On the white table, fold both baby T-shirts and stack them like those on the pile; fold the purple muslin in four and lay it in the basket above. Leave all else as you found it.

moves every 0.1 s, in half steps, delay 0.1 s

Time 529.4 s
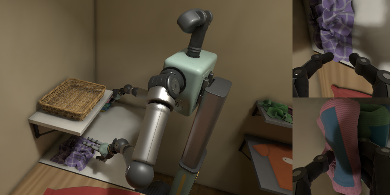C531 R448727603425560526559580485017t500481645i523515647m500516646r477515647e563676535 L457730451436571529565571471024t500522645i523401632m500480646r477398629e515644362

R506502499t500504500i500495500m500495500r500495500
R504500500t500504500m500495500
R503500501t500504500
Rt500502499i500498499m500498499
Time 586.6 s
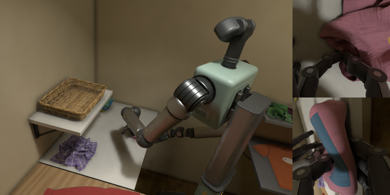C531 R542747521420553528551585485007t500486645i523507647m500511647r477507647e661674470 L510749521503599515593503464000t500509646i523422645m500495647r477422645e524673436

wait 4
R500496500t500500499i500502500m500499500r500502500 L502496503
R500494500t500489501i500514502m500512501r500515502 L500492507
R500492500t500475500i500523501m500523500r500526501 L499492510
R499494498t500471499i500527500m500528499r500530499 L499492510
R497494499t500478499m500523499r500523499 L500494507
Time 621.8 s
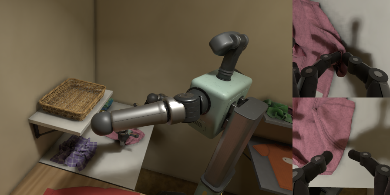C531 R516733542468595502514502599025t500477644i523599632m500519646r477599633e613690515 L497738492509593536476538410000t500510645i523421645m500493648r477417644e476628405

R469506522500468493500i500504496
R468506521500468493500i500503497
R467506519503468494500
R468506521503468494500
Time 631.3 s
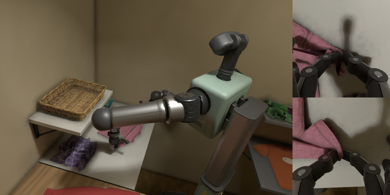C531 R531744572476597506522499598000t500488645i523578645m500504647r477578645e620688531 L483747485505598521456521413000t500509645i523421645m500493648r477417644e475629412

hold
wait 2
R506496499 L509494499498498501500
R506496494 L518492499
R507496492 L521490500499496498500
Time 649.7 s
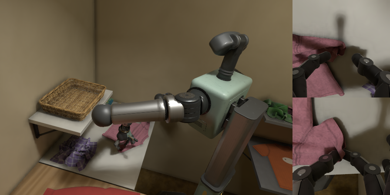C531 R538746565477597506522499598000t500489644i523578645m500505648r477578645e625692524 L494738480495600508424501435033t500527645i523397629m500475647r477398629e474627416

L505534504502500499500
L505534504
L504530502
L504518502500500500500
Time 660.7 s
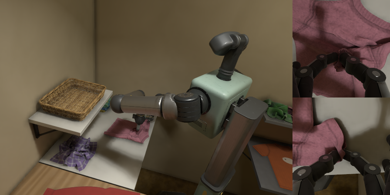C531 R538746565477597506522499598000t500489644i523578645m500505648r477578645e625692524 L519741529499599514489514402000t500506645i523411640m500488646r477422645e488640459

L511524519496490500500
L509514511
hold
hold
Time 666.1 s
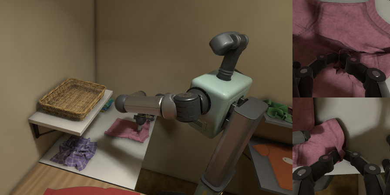C531 R538746565477597506522499598000t500489644i523578645m500505648r477578645e625692524 L521745533498599511495511401000t500506645i523411640m500488646r477422645e492643465

L503480494504504500500
L504476491507506500500
L504476491506506499500
L504476491506506499500
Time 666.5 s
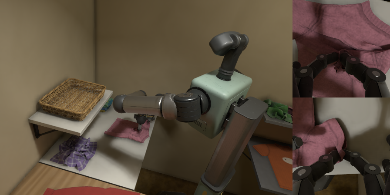C531 R538746565477597506522499598000t500489644i523578645m500505648r477578645e625692524 L521742532498599515492515401000t500506645i523411640m500488646r477422645e490642462

L507478492506506499500
L514486492504510500500
L524492493504512502500
L529494495504514502500e500494504
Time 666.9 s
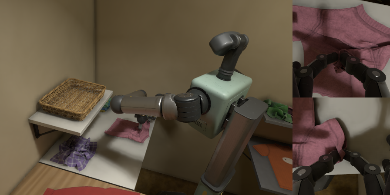C531 R538746565477597506522499598000t500489644i523578645m500505648r477578645e625692524 L523738530500598519486519403000t500506645i523411640m500488646r477422645e487640458

L531496498504514500500
L526506506503508501500
L524518509
L524524514
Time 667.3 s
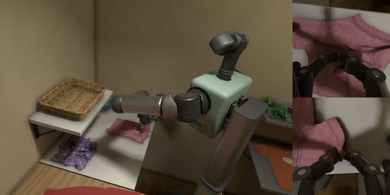C531 R540747566477597506522499598000t500490644i523578645m500505648r477578645e626692524 L528738531500598522480521404000t500506645i523412641m500488646r477422645e487640459

L527526515
L525520511i500499499
R485488490500502500500 L522512506
R484486488 Li500500499
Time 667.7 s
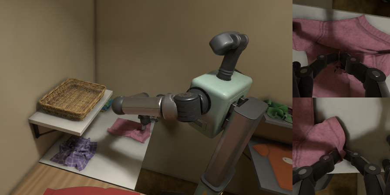C531 R540747566477597506520499598000t500490644i523578645m500506648r477578645e628692525 L529741533501597524482524405000t500506645i523413641m500488646r477422645e489643459

Li500502501
Li500504502
L518510499i500506503
L512508493489506504500i500505502
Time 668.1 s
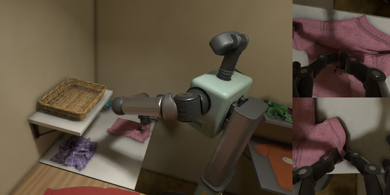C531 R540748566476597506520499598000t500490644i523578645m500506648r477578645e628692525 L529741533501597525482525405000t500506645i523415642m500488646r477422645e489643459

L508508486486502504500i500505502
L504508484484502505500i500506503
L502506483484500505500
R492488498 L502504483486500504500i500507504
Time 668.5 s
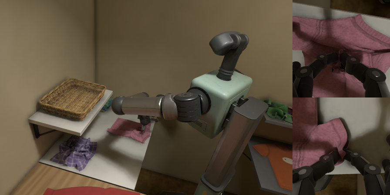C531 R539747565476597506520499598000t500490644i523578645m500506648r477578645e628692525 L528741531500598521485521403000t500506645i523413640m500488646r477422645e489643459

L500504484488500503500
L503502489i500507504
Lt500476486i500505502m500537478r500501501
L500498500497502502500t500482490i500505502m500529485r500503502
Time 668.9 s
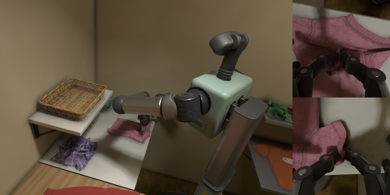C531 R538746565477597506521499598000t500490644i523578645m500506648r477578645e626692524 L528741528500599516486515402000t500506645i523420644m500488646r477422645e489643461

Lt500487493m500522490
L502498499r500501500
Li500499500
Lr500498499
hold
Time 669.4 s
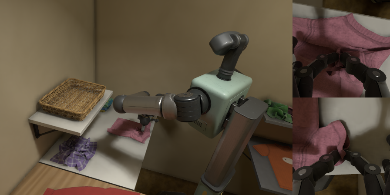C531 R538746565477597506522499598000t500490644i523578645m500506648r477578645e626692524 L528741528499599514485514402000t500506645i523423646m500489646r477424646e490642462

L499498498502490499500
L497498499502478496500
L498500501502472496500
L497500502502470496500
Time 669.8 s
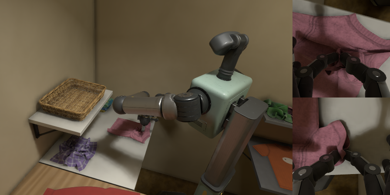C531 R538746565477597506522499598000t500490644i523578645m500506648r477578645e626692524 L528741529499599515495515401000t500506645i523423646m500489646r477423645e490643461

L497500499502468496500e501504497
L496498500502468496500
L499500505501474497500
L502506508499482498500
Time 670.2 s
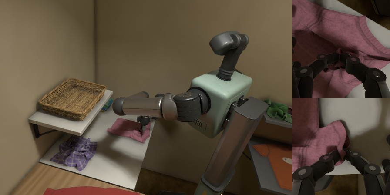C531 R538746565477597506522499598000t500490644i523578645m500506648r477578645e626692524 L527741529498599517518517403000t500506645i523423646m500489646r477423645e490644460

L503508510499488498500
L504508511499488498500
L504506511499488498500
L503506510499488498500
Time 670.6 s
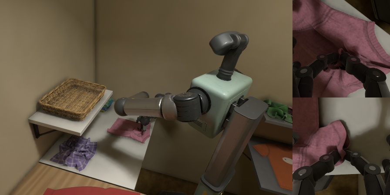C531 R538746565477597506522499598000t500490644i523578645m500506648r477578645e626692524 L527743532498599515529515405000t500506645i523423646m500489646r477423645e492646462

L502504508
L502502503500496500500
hold
L501498497
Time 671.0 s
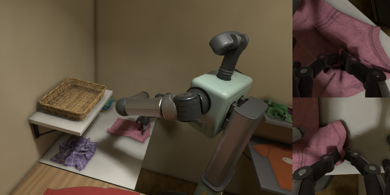C531 R538746565477597506522499598000t500490644i523578645m500506648r477578645e626692524 L527744533498599515533514407000t500506645i523423646m500489646r477423645e494647464

hold
Lt500487493i500499499r500499499
Lt500494496i500492496m500514494r500492496
Lt500506499i500486492m500501499r500486492
Lt500513500i500482489m500493500r500481489
Lt500514500i500484490m500491501r500484489
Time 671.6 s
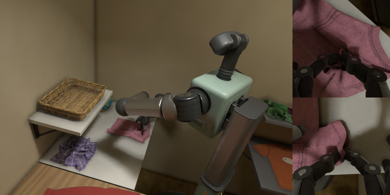C531 R538746565477597506522499598000t500490644i523578645m500506648r477578645e626692524 L527744533498599515533514407001t500508645i523416642m500489646r477416642e494647463

Li500488491r500488491
Lt500505500i500492494
hold
Lr500497497
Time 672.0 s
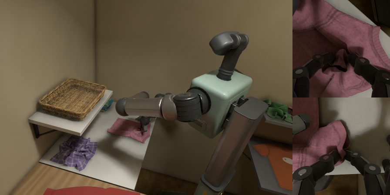C531 R538746565477597506522499598000t500490644i523578645m500506648r477578645e626692524 L527744533498599515533514407021t500520645i523399631m500481647r477400632e494647463

hold
Lr500498498
L502494499r500496497
L502488499
L501482497r500498498
L500476496
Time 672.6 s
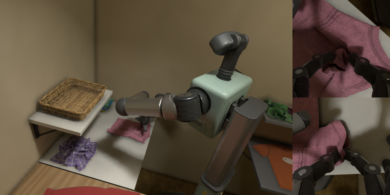C531 R538746565477597506522499598000t500490644i523578645m500506648r477578645e626692524 L527743533498599515533515407022t500521645i523397629m500481647r477398630e493647463

L497468495
L495458491
L488452484
L485452481e475462489
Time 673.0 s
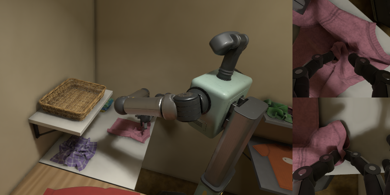C531 R538746565477597506522499598000t500490644i523578645m500506648r477578645e626692524 L527737532498599515533515407022t500521645i523397629m500481647r477397629e491644462

L492470486e484470496
Le494486501
L502498499
hold
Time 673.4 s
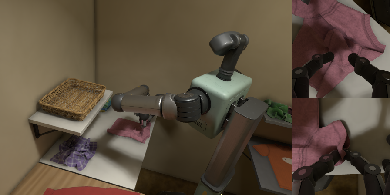C531 R538746565477597506522499598000t500490644i523578645m500506648r477578645e625692524 L524731530498599515533515407022t500521645i523397629m500481647r477397629e488639461

L502498499
L498498492501502502500
L483490475505508501500
L469484458510514501500
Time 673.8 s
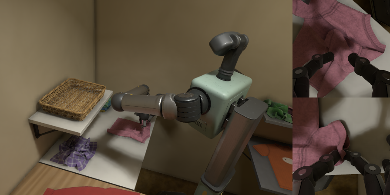C531 R538746565477597506522499598000t500490644i523578645m500506648r477578645e625692524 L524730530498599515533515407022t500521645i523397629m500481647r477397629e487639460

L462480450513516502500
L460480447511516503500
L463482448511516503500
L465482451511516503500
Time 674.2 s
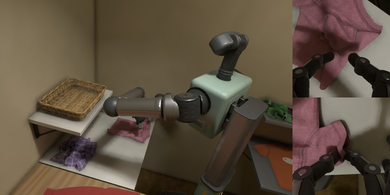C531 R538746565477597506522499598000t500490644i523578645m500506648r477578645e625692524 L516727520498597523522523405022t500521645i523397629m500481647r477397629e480636444

L463480452511516503500
L462482450511516503500e486476411
L463490440511512503500
L464496433511506503500
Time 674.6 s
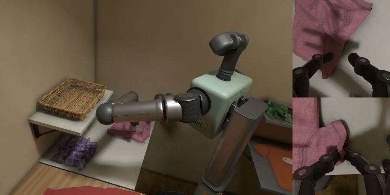C531 R538746565477597506522499598000t500490644i523578645m500506648r477578645e625692524 L508723510499595531510531405022t500521645i523397629m500481647r477397629e476632425

L463500429509504504500
L463500431509506504500
L465500432508506502500
L465500432508506502500
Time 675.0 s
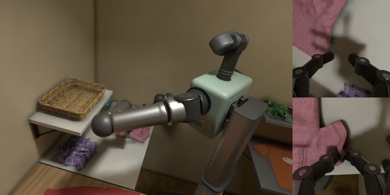C531 R538746565477597506522499598000t500490644i523578645m500506648r477578645e625692524 L500722495498592538505538408022t500521645i523397629m500481647r477397629e477629402

L463500431509504504500
L468500437507504505500
L482498462
hold
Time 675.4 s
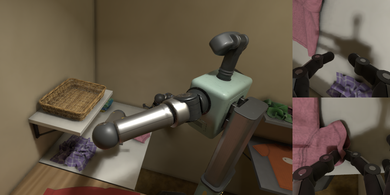C531 R538746565477597506522499598000t500490644i523578645m500506648r477578645e625692524 L492723481497590543501543410022t500521645i523397629m500481647r477397629e483624383

hold
L502500503500500500500
L502498499
hold
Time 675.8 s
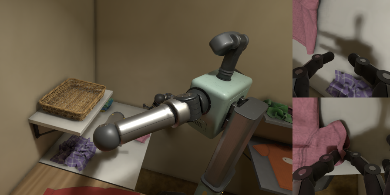C531 R538746565477597506522499598000t500490644i523578645m500506648r477578645e625692524 L491723480497590544500544410022t500521645i523397629m500481647r477397629e483623381

L503498498
Re499504482
Re499508466
Re500508463
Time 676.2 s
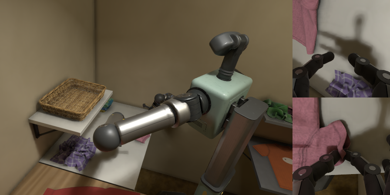C531 R538746565477597506521499598000t500490644i523578645m500506648r477578645e625692523 L491723479497590544500544410022t500521645i523397629m500481647r477397629e484623381

Re503506468
Re503504473
R503498501e503504477
Re502504480
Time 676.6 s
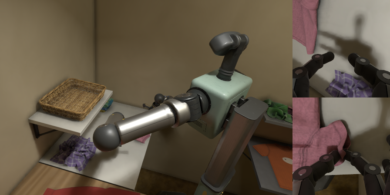C531 R538746565477597506522499598000t500490644i523578645m500506648r477578645e625694515 L491723479497590544500544410022t500521645i523397629m500481647r477397629e484623381

Re502502483
hold
Re499502487
hold
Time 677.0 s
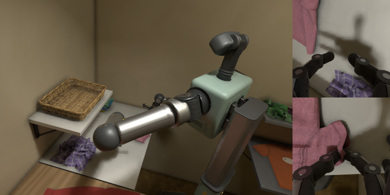C531 R538746565477597506522499598000t500490644i523578645m500506648r477578645e626694511 L491723480497590544500544410022t500521645i523397629m500481647r477397629e484623381

Re496500489
hold
Re491498492
hold
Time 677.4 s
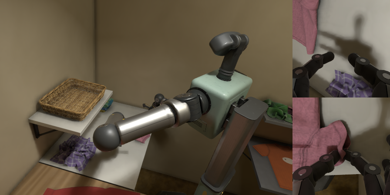C531 R538746565477597506522499598000t500490644i523578645m500506648r477578645e625694508 L491723479497590544500544410022t500521645i523397629m500481647r477397629e484623381

Re485496495
R502496499
R499488494501502502500e487496498
R499480491
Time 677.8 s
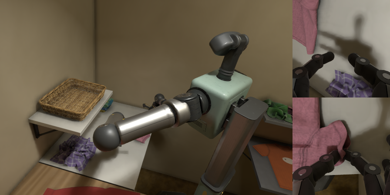C531 R538746565477597506521499598000t500490644i523578645m500506648r477578645e623694506 L491723480497590544500544410022t500521645i523397629m500481647r477397629e484623381

R496474489498502501500
R498476489497504502500
R496476489498504504500
R496476486498504504500
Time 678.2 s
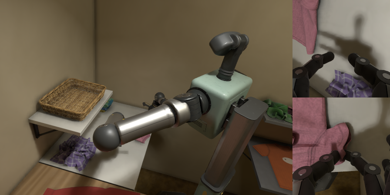C531 R537741563476597505524501597000t500490644i523578645m500506648r477578645e623694506 L491723479497590544500544410022t500521645i523397629m500481647r477397629e484623381

R494476485497504502500
R492478482497504502500
R493480481498504504500
R493480481498506504500
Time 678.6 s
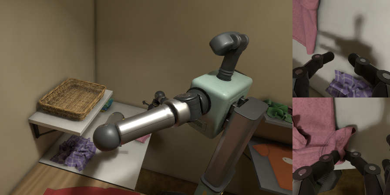C531 R535736559474596504526503596000t500490644i523578645m500506648r477578645e623694506 L491723479497590544500544410022t500521645i523397629m500481647r477397629e484623381

R492478479497506502500
R493478481495506503500
R493480481496504505500
R492480479498506504500
